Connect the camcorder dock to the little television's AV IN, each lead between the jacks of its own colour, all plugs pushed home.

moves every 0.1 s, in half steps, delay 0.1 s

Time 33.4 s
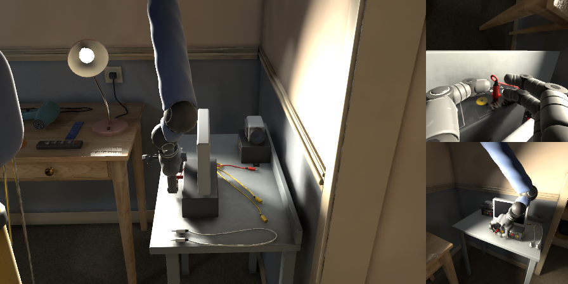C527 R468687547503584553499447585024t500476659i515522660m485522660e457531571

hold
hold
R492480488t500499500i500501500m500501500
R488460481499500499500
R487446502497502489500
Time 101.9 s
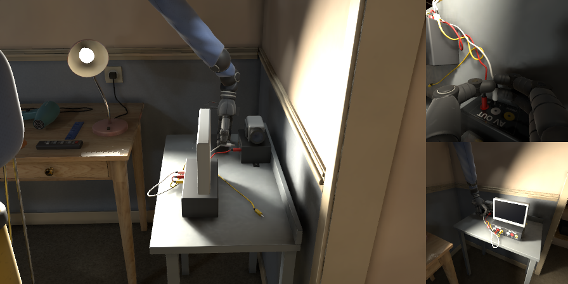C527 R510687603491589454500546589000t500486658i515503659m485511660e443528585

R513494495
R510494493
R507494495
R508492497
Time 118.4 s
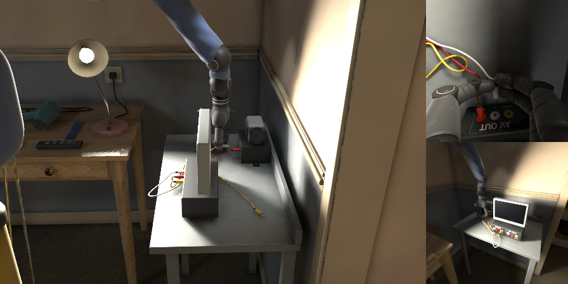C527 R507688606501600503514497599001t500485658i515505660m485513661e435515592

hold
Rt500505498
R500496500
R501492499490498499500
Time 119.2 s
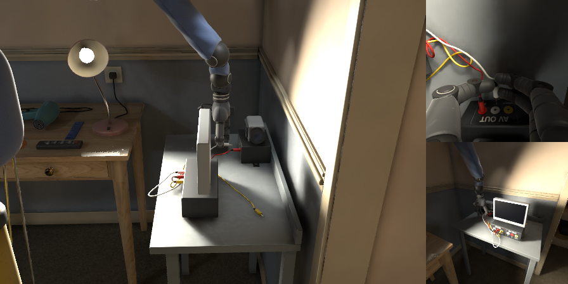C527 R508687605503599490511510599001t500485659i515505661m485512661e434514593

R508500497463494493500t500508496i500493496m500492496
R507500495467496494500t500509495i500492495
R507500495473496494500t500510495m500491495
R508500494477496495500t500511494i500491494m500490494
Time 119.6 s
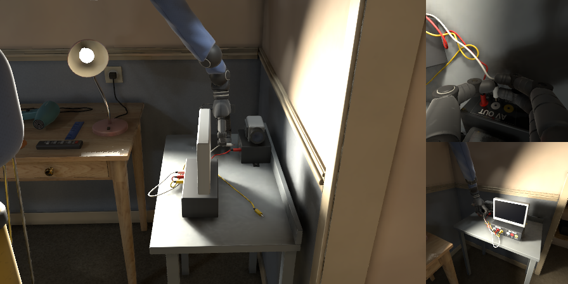C527 R511687604507594466509533594001t500485659i515505661m485512661e436518591

R503498494483498498500m500490495
R498494490490500499500
Rt500509495i500492495m500491495
Rt500508496i500493496m500492496
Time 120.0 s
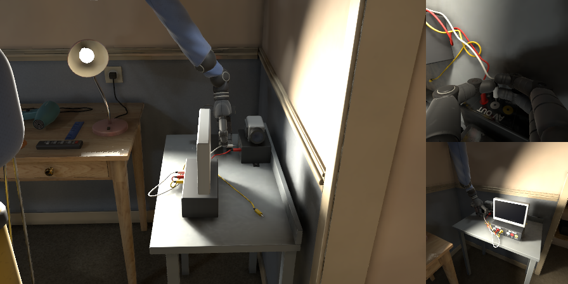C527 R512689604508589455508544589000t500485659i515505660m485512661e440525588

Rt500505497i500495497m500494497
hold
hold
hold
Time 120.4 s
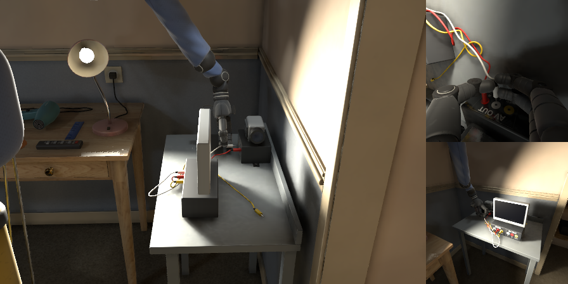C527 R512688604509589455508545589001t500485659i515505661m485512661e440525588

R498490493
hold
hold
hold
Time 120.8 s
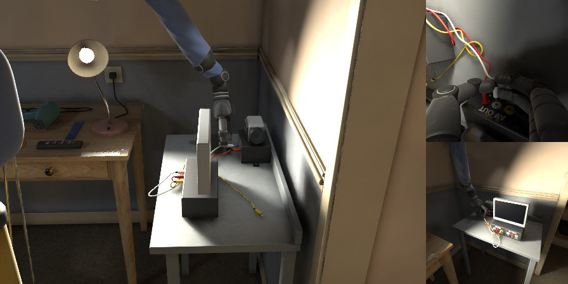C527 R512688604509589455508545589001t500485659i515505661m485512661e440524588

R503490494500500503500
R505488494500500506500
R508490494
R510492493
R508492494
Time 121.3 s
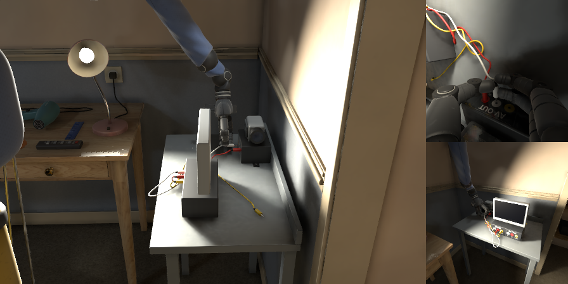C527 R512688604507589454507545589001t500485659i515505661m485512661e441525587

R508492494e509522487
R507490493e508522491
R504492496e509522490
hold
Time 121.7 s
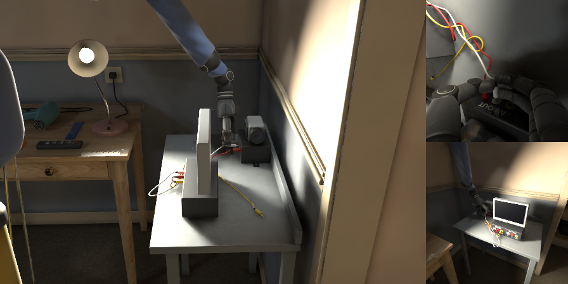C527 R515688604507589454507545589001t500485659i515505660m485512661e441526587

hold
hold
hold
R505492494
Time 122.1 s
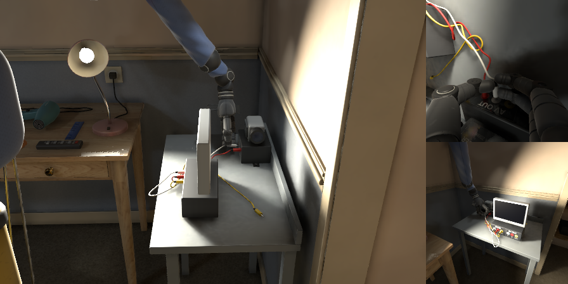C527 R515688604507589455507545589001t500485659i515505660m485512661e441526587

R512492492
R514492494499498499500t500506497
R511492494496498499500t500507496i500494497m500493496
R510490493493498499500t500509495i500493496m500492495
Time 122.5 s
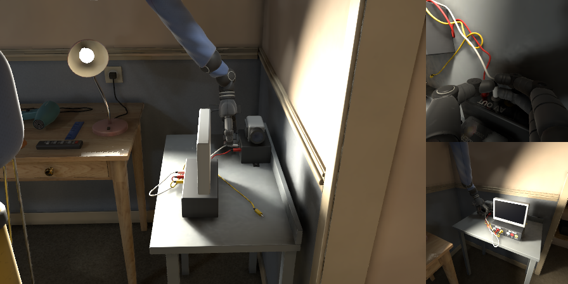C527 R516688604507588454506546589001t500484659i515505660m485511661e442528586

R514490491491498498500t500510495i500492496
R512490490493498499500t500511494i500491495m500490495
R512490490499498499500t500512493m500490494
R514490491504498498500
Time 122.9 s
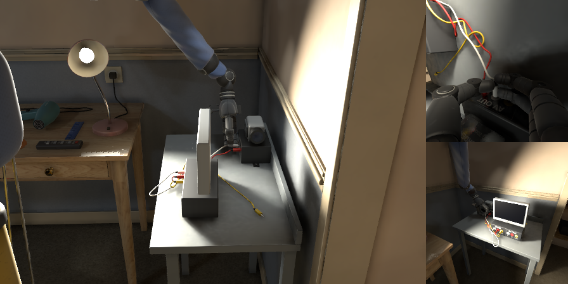C527 R517688604508586450505550586001t500484659i515504661m485511661e444535584

R514488491507498498500i500491494
R511488491508496500500
R510490493508496500500
R508490494513498501500
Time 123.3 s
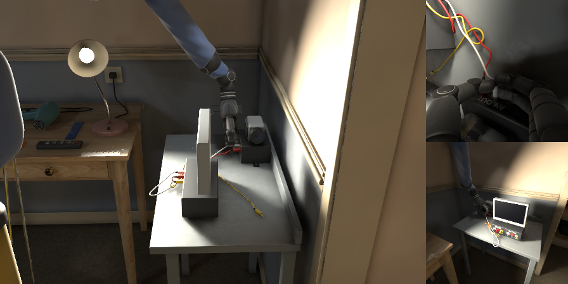C527 R518688604509588453504547588001t500485659i515504661m485512661e443530585

R511490494517498499500
R514492497507496498500
R513490495494498497500
R510490495492500500500
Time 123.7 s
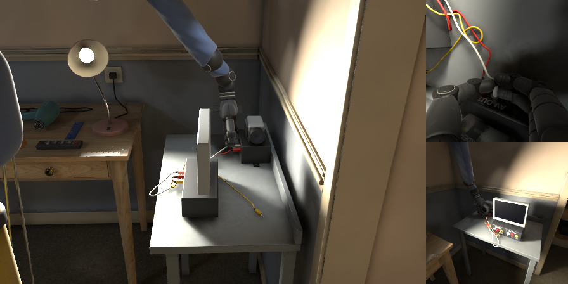C527 R518688604510590458502542591001t500484659i515504661m485511661e441525587

hold
hold
hold
R505490494
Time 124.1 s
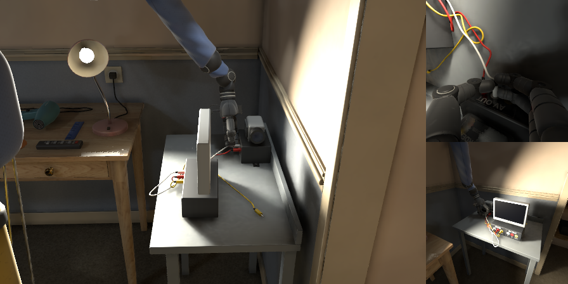C527 R518688604510589455503545589001t500485659i515504661m485511661e443528586

R503490494
R501490493
R500490492
R501490493
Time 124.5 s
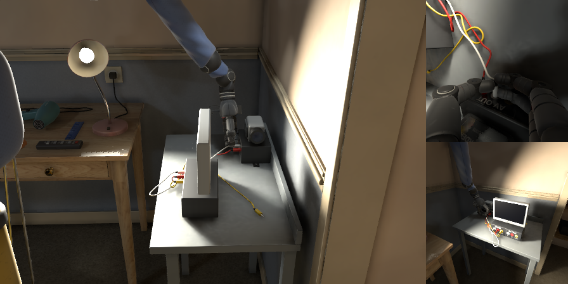C527 R518688604510589455503545589001t500485659i515504661m485511661e442527586

hold
Rt500507495i500497496m500495496
Rt500498499i500509499m500504498
Rt500492501i500517499m500510499
Rt500491502i500517500m500511500
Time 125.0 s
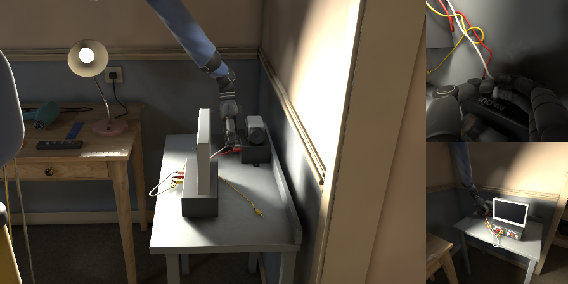C527 R518688603510589455503545589002t500485659i515507660m485512660e442527586

R500490494500500500500t500493500i500512500m500510500
Ri500505500m500507500
Rt500500499i500501500
Rm500503501
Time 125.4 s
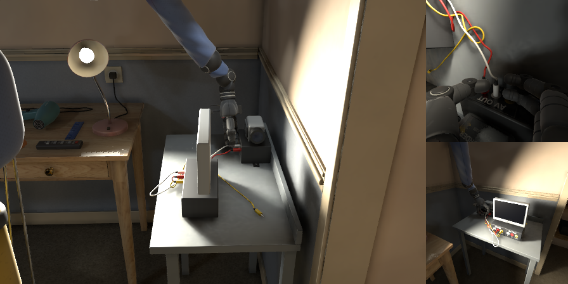C527 R518688603510589455503545589024t500476659i515522660m485522659e442527586

hold
hold
R492472503m500501501
R485454511501500499500m500500501
R484450499507502495500m500499500
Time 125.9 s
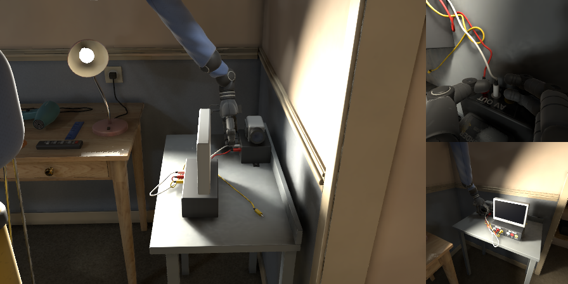C527 R518687604510589455502545589024t500477659i515522660m485525660e441526587

R483458477512504492500m500498500
R483462465517504494500m500498500
R485462457518504492500
R491454430528510488500e475438512
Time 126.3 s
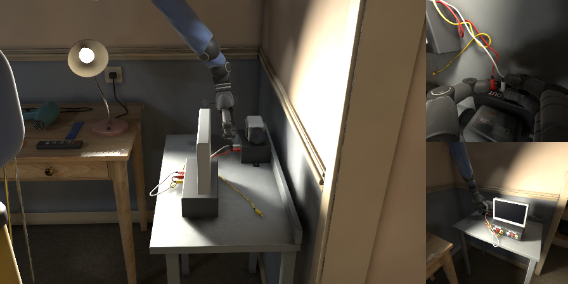C527 R515678602514591462506538592024t500477659i515522660m485523660e431513595

R499446404535516486500
R512442383539522487500
R533446381535526491500
R555472393525526499500
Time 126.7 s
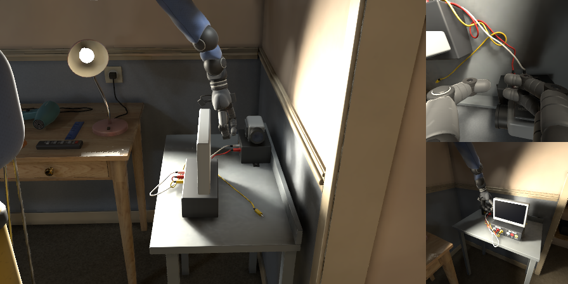C527 R515668585520596481518515597023t500477659i515522660m485523660e424498598

R569490401520524502500
R571506399514522505500
R565514394514520505500
R548520386513516504500
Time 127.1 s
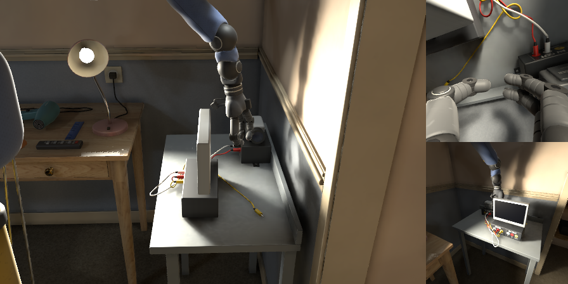C527 R527665565519598493535500594023t500477659i515522660m485523660e432505594

R530522381511512502500
R519526382511512502500
R512528389510512504500
R508522412506510505500
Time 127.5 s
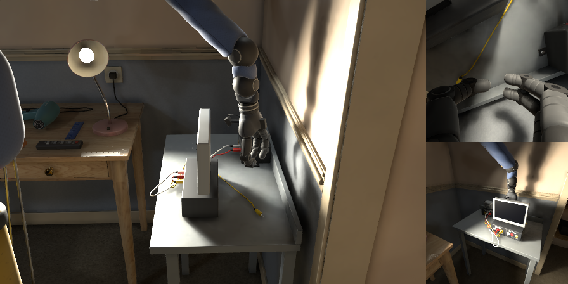C527 R535670541516599499545494589023t500477659i515522660m485523660e444519585

R503518435503508506500
R501514449503506503500
R499514448502506504500e532526465
R498512455502506504500e532516465
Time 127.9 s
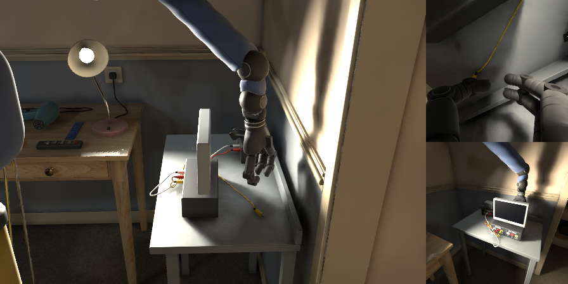C527 R536674527513599501551492586023t500477659i515522660m485523660e451528578

R501510460502506504500e534510463
R498512463503506506500e530510465
R499510466500506506500e528510466
R498514460500508506500e535506459
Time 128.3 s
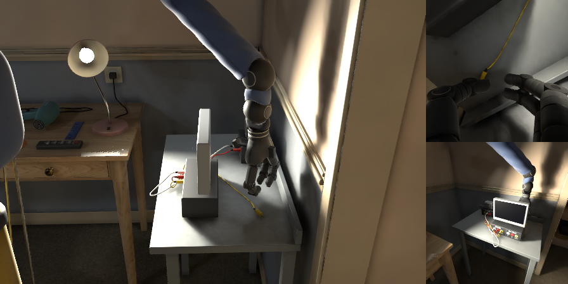C527 R536678517509600502555493583023t500477659i515522660m485523660e457530571

R501516455502508507500e542504449
R501516452502510507500e543502444
R500514459502508507500e539502449
R497508473500506506500e524498465
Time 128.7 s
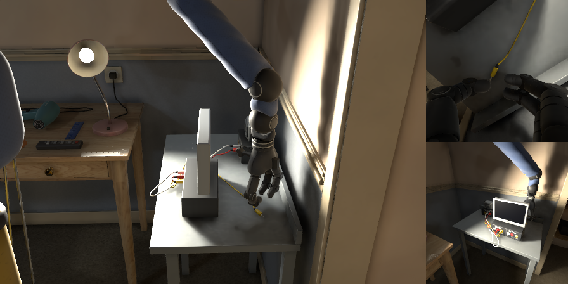C527 R537682508504600502560495580023t500477659i515522660m485523660e465531562

hold
hold
hold
hold
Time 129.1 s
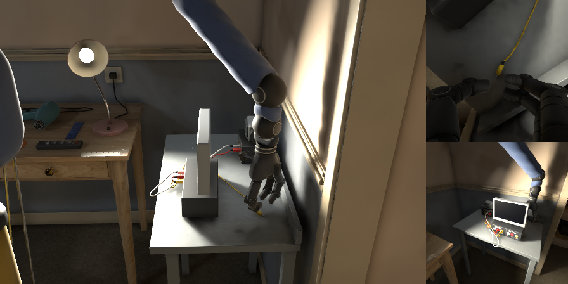C527 R537683505502600502563497578023t500477659i515522660m485523660e468530558

hold
R499498499
R496500499
R494500500
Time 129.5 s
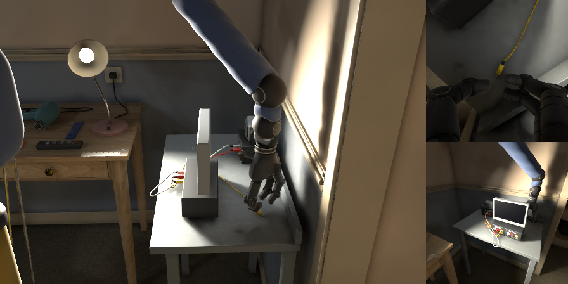C527 R537683505502600502563497578023t500477659i515522660m485523660e468530558

hold
hold
hold
R488508513
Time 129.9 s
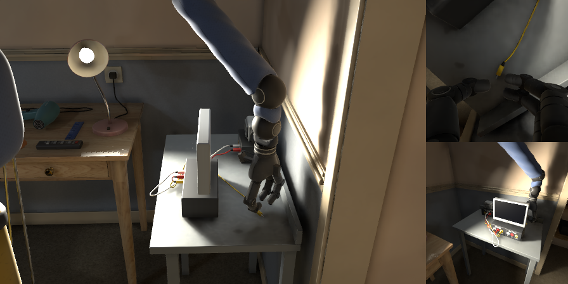C527 R536684505502600502563497578023t500477659i515522660m485523660e468530558

R480522528e499500504
R475528536e500498503
R479526529e499498501
R484528520e504504493
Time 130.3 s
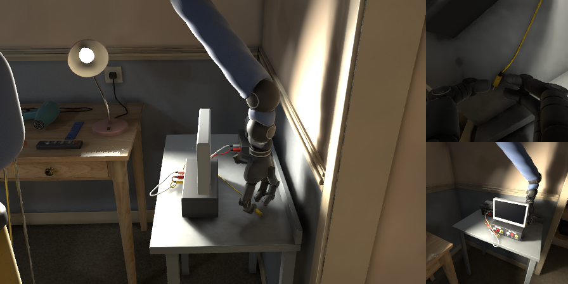C527 R533689510502600503563497578023t500477659i515522660m485523660e467530559

R492530506
R497524500
R499516499
R497508500
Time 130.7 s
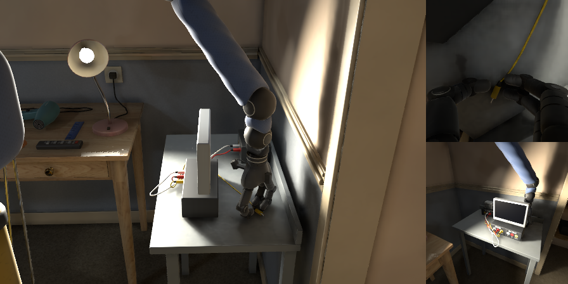C527 R532695512502600503563497578023t500477659i515522659m485523660e468531557

R496504499
Rt500504500i500496501m500494499
R497504500i500501501
hold
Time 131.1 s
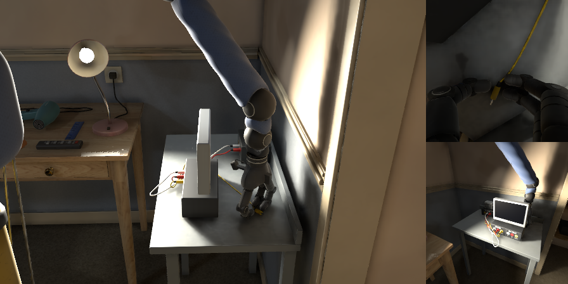C527 R532695512502600503563497578020t500479658i515522659m485520660e468531557

R496504499t500503500m500495500
Ri500502502m500496501
Rt500502501i500502502m500496501
Rt500503501m500495500
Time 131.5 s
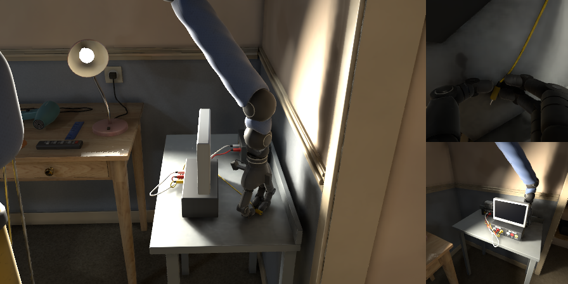C527 R532695512502600503563497578014t500482658i515522658m485514660e468532557

Rm500495500
Rt500503501m500495500
Rt500498500m500499500
Rt500502498i500498501m500497498
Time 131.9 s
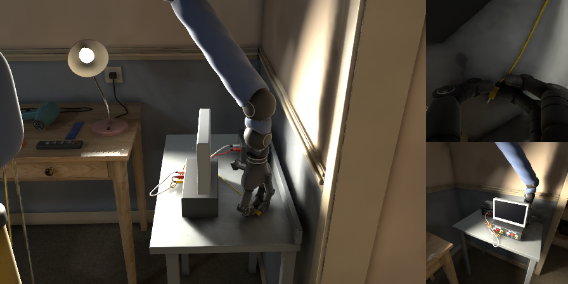C527 R532695512502600503563497578010t500484658i515522658m485511660e468532557

Rt500506496i500495499m500494496
Rt500509496i500493499m500492496
Rt500508496
R494498497
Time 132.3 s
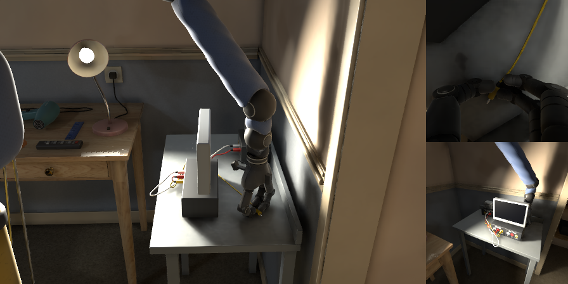C527 R532696512502600503563497578007t500486657i515521657m485510659e468532557

R494490497t500507496
R496480496m500492496
R497472497t500508497i500495499m500491496
R497464500t500508496
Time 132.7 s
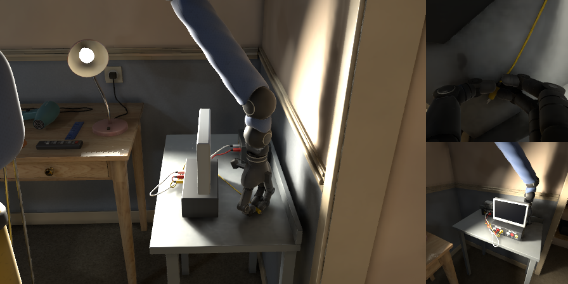C527 R532693512502600503563497578004t500487657i515517658m485510660e468531558

R497460500t500508496i500497499m500490495
R497468500m500489495
R499484499
hold
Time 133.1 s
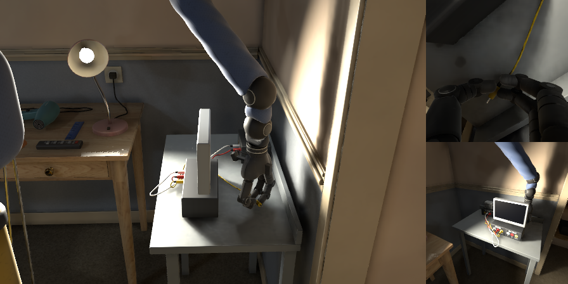C527 R532687512502600502563497578002t500487657i515513657m485511660e466528561

R499496499t500509496i500499500m500488495
hold
hold
hold
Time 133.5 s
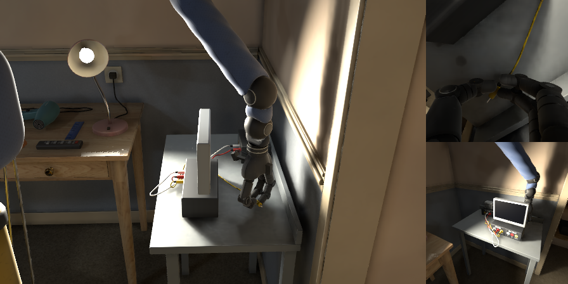C527 R532687512502600502563497578001t500488658i515513657m485511661e466528561

R496496502
hold
hold
hold
R497496503500484500500
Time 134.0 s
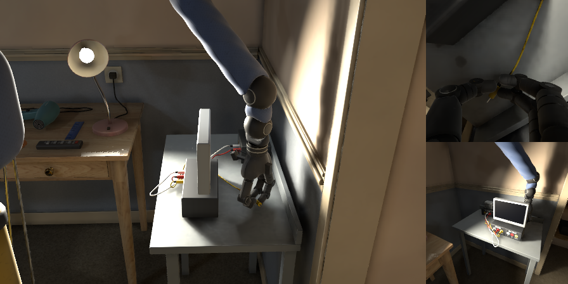C527 R532687512502600502563497578001t500488658i515513657m485511662e465528561

R496498507500464500500
R496500513499448499500
R496500516499438499500
R497504519500432500500
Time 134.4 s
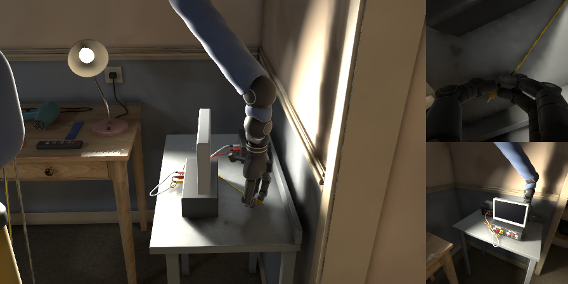C527 R531687514501600502538497592001t500488658i515513657m485511662e465528562

R495508517500432500500
R495510514500438500500
R496510513500446500500
R496510510500454500500
